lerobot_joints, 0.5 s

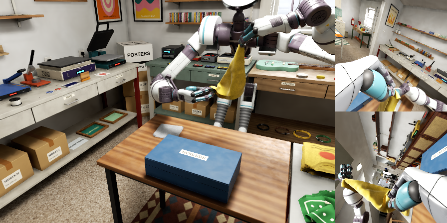R joints 51 38 -35 104 134 -46 24, 622 -6 1083, -49 84 23, 85 52 -10, 0, tips 16 50 153, 26 63 155, 5 65 155. L joints 95 56 -46 105 121 -66 30, 639 132 1321, -42 -68 -61, -83 55 -4, 0, tips 20 -51 153, 28 -68 155, 6 -66 153. Torso joints 475. Base. Camera 1655 294 1456, -80 -42 -42, -45 89 -2
{"right_j1.pos": 50.5, "right_j2.pos": 38.1, "right_j3.pos": -34.9, "right_j4.pos": 104.1, "right_j5.pos": 134.0, "right_j6.pos": -45.7, "right_j7.pos": 24.0, "right_grip.pos": 0, "right_thumb_x.pos": 15.5, "right_thumb_y.pos": 50.3, "right_thumb_z.pos": 153.5, "right_index_x.pos": 25.8, "right_index_y.pos": 63.1, "right_index_z.pos": 154.7, "right_middle_x.pos": 4.8, "right_middle_y.pos": 64.8, "right_middle_z.pos": 155.1, "left_j1.pos": 95.3, "left_j2.pos": 56.4, "left_j3.pos": -46.1, "left_j4.pos": 105.0, "left_j5.pos": 121.0, "left_j6.pos": -66.4, "left_j7.pos": 30.3, "left_grip.pos": 0, "left_thumb_x.pos": 19.5, "left_thumb_y.pos": -51.1, "left_thumb_z.pos": 152.6, "left_index_x.pos": 27.7, "left_index_y.pos": -67.8, "left_index_z.pos": 155.4, "left_middle_x.pos": 6.4, "left_middle_y.pos": -66.0, "left_middle_z.pos": 152.6, "t1.pos": 475.3, "forward.pos": 0.0, "left.pos": 0.0, "turn_left.pos": 0.0}

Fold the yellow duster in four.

{"right_j1.pos": 60.8, "right_j2.pos": 39.4, "right_j3.pos": -36.6, "right_j4.pos": 101.2, "right_j5.pos": 128.8, "right_j6.pos": -56.2, "right_j7.pos": 20.2, "right_grip.pos": 0, "right_thumb_x.pos": 24.2, "right_thumb_y.pos": 77.1, "right_thumb_z.pos": 143.5, "right_index_x.pos": 29.0, "right_index_y.pos": 46.0, "right_index_z.pos": 148.6, "right_middle_x.pos": 6.5, "right_middle_y.pos": 55.2, "right_middle_z.pos": 150.4, "left_j1.pos": 92.9, "left_j2.pos": 57.8, "left_j3.pos": -46.5, "left_j4.pos": 102.4, "left_j5.pos": 121.7, "left_j6.pos": -71.6, "left_j7.pos": 16.7, "left_grip.pos": 0, "left_thumb_x.pos": 24.0, "left_thumb_y.pos": -75.8, "left_thumb_z.pos": 141.9, "left_index_x.pos": 28.6, "left_index_y.pos": -47.0, "left_index_z.pos": 146.5, "left_middle_x.pos": 6.6, "left_middle_y.pos": -61.3, "left_middle_z.pos": 150.4, "t1.pos": 475.1, "forward.pos": -0.1, "left.pos": 0.2, "turn_left.pos": 0.0}
